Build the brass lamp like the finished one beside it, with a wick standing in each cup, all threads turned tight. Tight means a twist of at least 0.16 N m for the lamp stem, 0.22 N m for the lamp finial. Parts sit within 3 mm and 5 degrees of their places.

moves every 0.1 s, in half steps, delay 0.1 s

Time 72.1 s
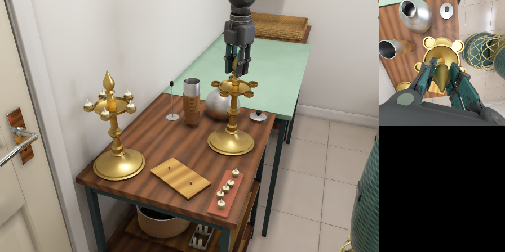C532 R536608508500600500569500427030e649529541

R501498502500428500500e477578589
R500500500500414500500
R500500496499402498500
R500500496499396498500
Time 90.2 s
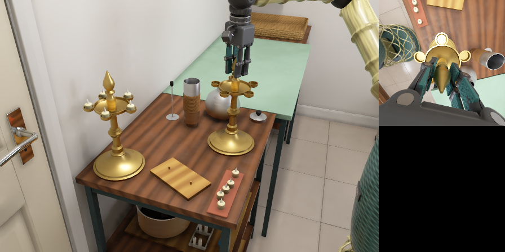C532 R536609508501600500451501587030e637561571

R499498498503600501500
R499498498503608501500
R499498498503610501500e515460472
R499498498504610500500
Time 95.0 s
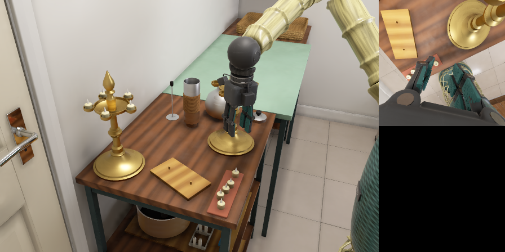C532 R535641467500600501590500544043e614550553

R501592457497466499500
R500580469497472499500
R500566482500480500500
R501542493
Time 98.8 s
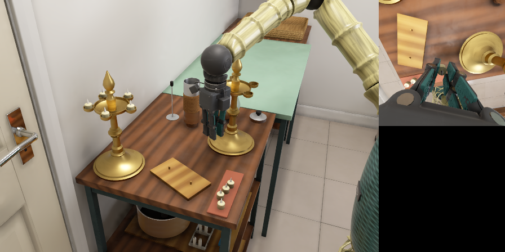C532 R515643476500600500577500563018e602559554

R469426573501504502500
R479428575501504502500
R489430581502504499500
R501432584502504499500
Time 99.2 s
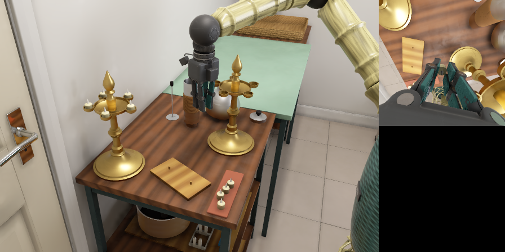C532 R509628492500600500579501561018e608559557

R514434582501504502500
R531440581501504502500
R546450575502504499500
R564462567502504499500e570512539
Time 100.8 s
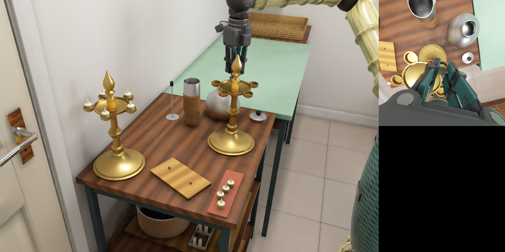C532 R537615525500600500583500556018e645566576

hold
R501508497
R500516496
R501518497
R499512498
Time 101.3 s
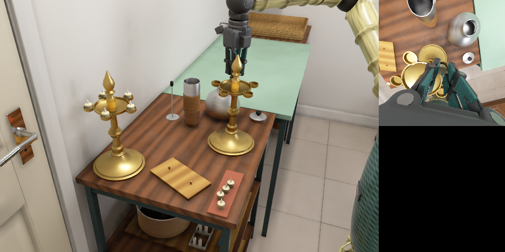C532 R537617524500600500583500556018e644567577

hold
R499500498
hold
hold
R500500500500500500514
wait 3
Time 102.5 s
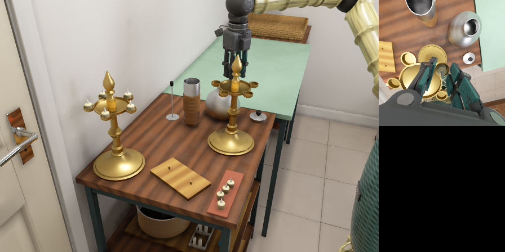C532 R537618524500600500583500556032e644567577

R501496497
R501490497
R499474498500502500500
R495456498e496488491
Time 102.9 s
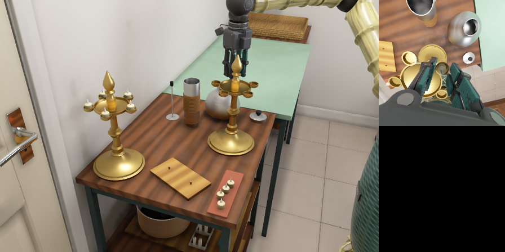C532 R537617524500600500583500556032e644567577

R486444494500504500500e486482485
R471446487500506500500
R455458477500506500500
R436478465500508500500
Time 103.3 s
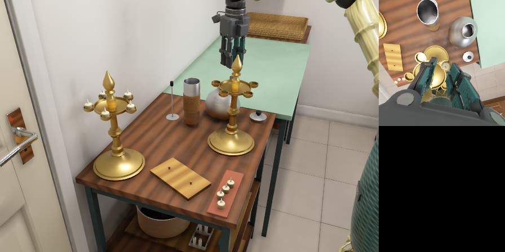C532 R533606522500600500585500553032e642563573

R427502451502510499500
R425520439502510499500
R433532423500510500500
R449540414499512503500
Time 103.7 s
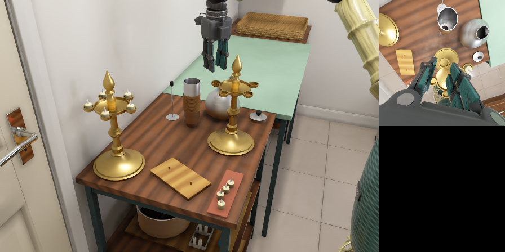C532 R517607511501600500588499547032e627556564

R466544408499514503500e443488461
R479546403501514502500e447488461
R489550401501514502500
R495552400498514501500
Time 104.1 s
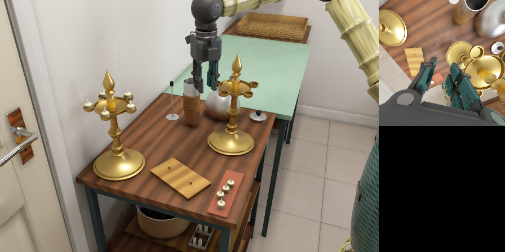C532 R510616491500600501593499538032e613552554

R503552403498514501500
R509554404498514501500
R513556404498514501500
R514556406500514500500
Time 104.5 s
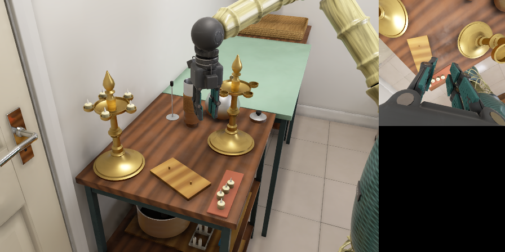C532 R511628470500600500596500528032e604548544

R517558407500514500500
R519562408498512501500e457494450
R519562411498512501500e457498450
R519564412498512501500e457496443
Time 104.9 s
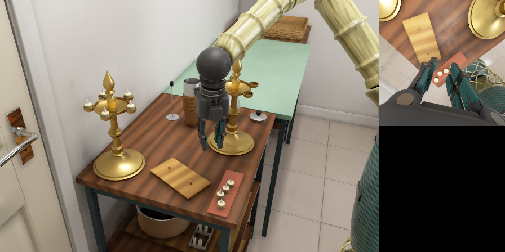C532 R514641450500600501598500518032e595545532

R522566413498512501500e457496439
R523566415500510500500e457498434
R520562428500508500500e459502440
R517556443498506501500
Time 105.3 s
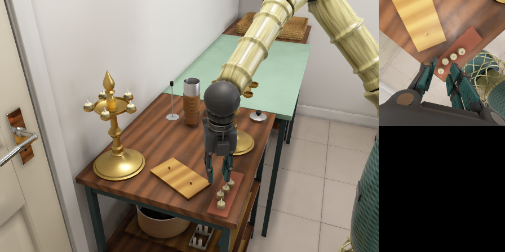C532 R519655431500600501600499510032e585545518

R510542466498504501500
R505524487
R501512497
R503506501
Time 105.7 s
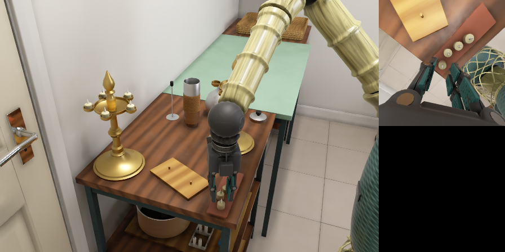C532 R520663425500600500600500507032e579546510

hold
R500500500
hold
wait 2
R500512500
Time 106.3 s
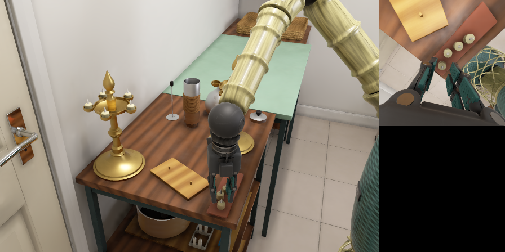C532 R521664425500600500600500507032e579546510

R500526500
R502534499
R502532499
R500522500
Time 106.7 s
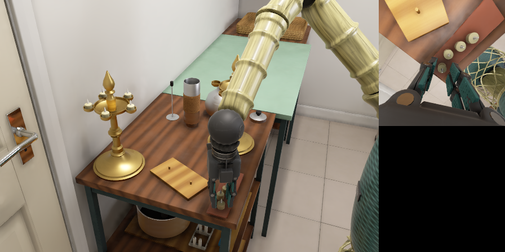C532 R521670425500600500600500507032e577547509

R498512501
R500504500
hold
hold
hold
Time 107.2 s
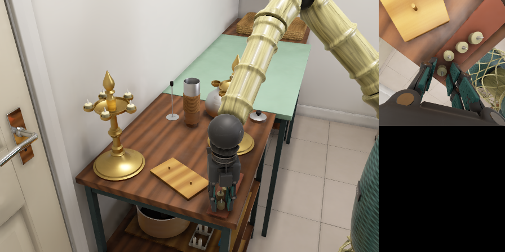C532 R521672425500600500600500507032e575548509

R500500500500500500485
hold
hold
hold
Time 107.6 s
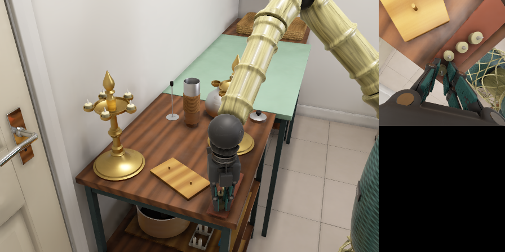C532 R521672425500600500600500507018e575548509

R500496500
R500490500
R503472501
R506450504
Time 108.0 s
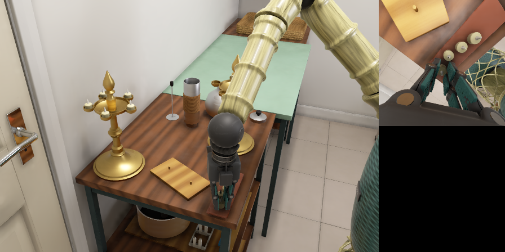C532 R521670425500600500600500507018e576548509

R517430516
R531418532
R543416546500498500500
R551422558
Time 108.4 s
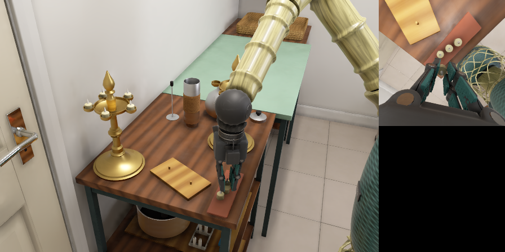C532 R526655430500600500600500507018e585542515

R553430567499498498500
R554436574501496497500e584494579
R551440577e584500577
R548442579502498499500e587502573
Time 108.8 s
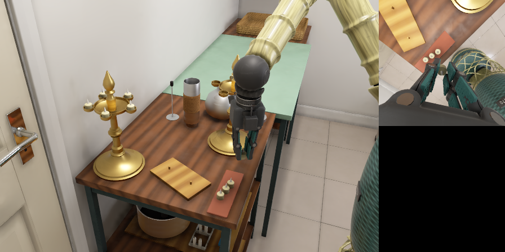C532 R537640445500600500600500510018e604538531

R547442582
R546442584501498497500
R542444586501496497500
R537446589
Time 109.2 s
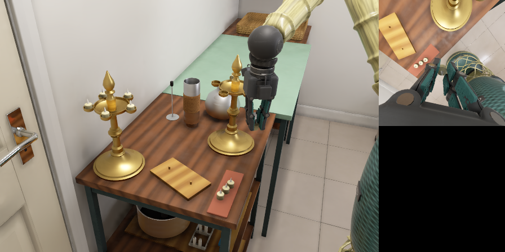C532 R547627463500600500599500511018e624540546

R533448591502498499500e580534563
R531450594502498499500
R524456599502496499500e568546560
R516462601e547566568
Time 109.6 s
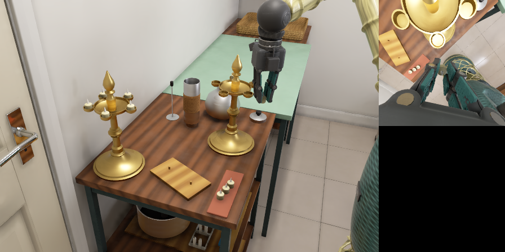C532 R554616483499600500599501513018e642547561

R504472603501498497500e535570563
R491488605e529558546
R482500591502498499500
R480512563
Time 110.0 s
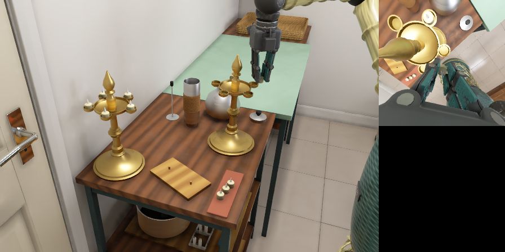C532 R555611505500600499599500515018e652561573

R483518537
R490516516
R497510504
R502506499
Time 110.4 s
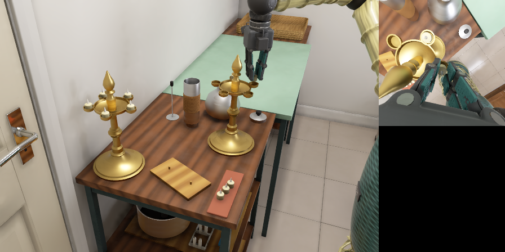C532 R552614512500600500599500516018e653565576

R499504498
hold
hold
hold
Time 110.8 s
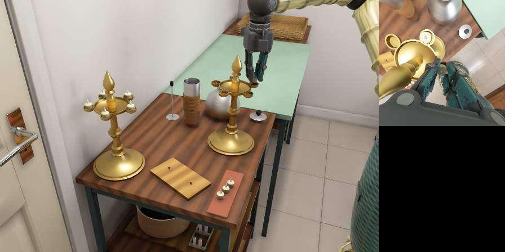C532 R552615512500600500599500515018e652565576

R502510499
R501518497
R499518498
R499512498
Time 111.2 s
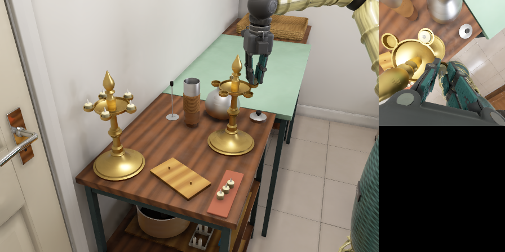C532 R552617512500600500599500515018e652566577

hold
hold
hold
R499500498500500500514
hold
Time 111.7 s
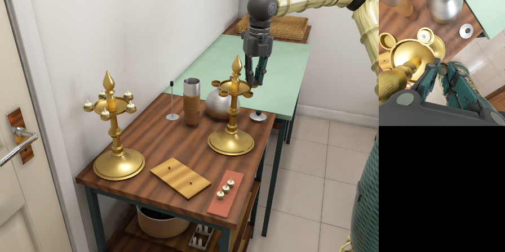C532 R552618512500600500599500515018e652566577

R500500500
hold
R500496500
R499490498
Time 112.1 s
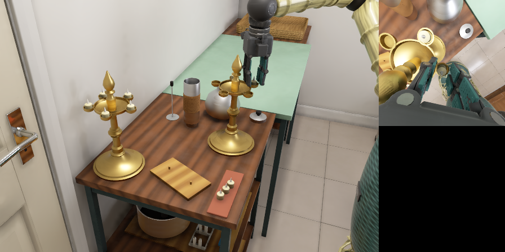C532 R552618512500600500599500515032e652566577

R501476497500496500500
R505458496500490500500
R511452486500482500500
R519460471500474500500
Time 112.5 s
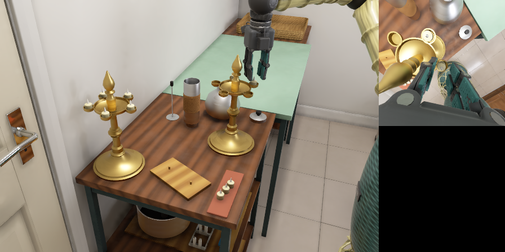C532 R552612511500600500598500521032e653564576

R525482450500464500500e492494497
R528510430500454500500e479498497
R519534415499442498500e460494491
R501544406499434498500e438490483
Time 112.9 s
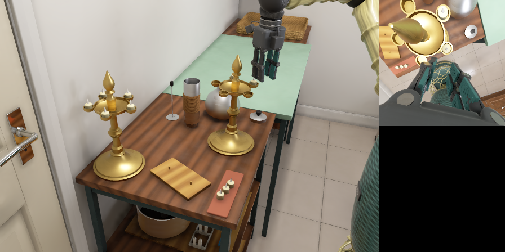C532 R558610499499600500587500549032e651563575

R483552406499428498500e421492479
R470556412500424500500e408496476
R464562417498422501500e401504475
R459566420497422499500e396514475
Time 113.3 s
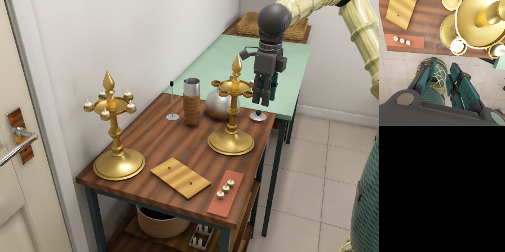C532 R554621480500600501549499587032e635561570

R455570426497422499500
R453574432498422501500
R455576435498426501500
R457582439497428499500
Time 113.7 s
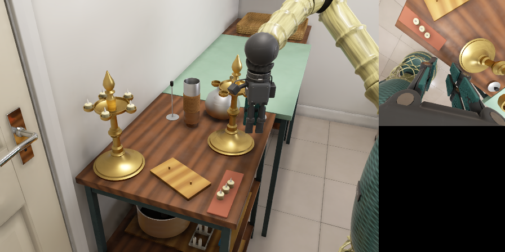C532 R545636465500600501493499600032e613564564

R456584442497432499500e404552473
R456586446498436501500
R462580454498446501500
R472568465498460501500
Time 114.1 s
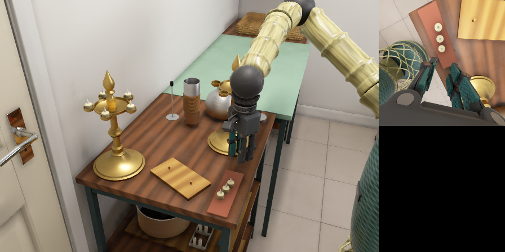C532 R535654453501600501446500584032e592574557

R482550478499474503500
R491528491
R497512499
R500506500
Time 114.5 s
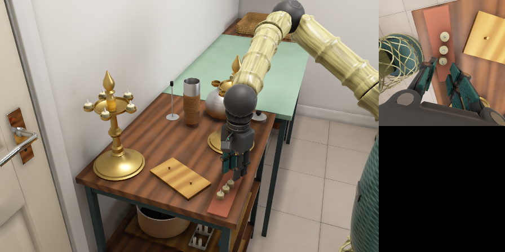C532 R532663449500600500434500575032e583579554

R500506500
hold
hold
hold
R499512498
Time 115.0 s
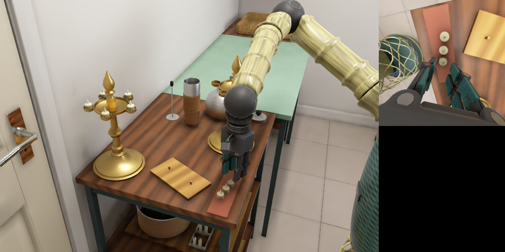C532 R532664449500600500434500575032e583580554

R499524498
R499534498
R501534497
R501524497
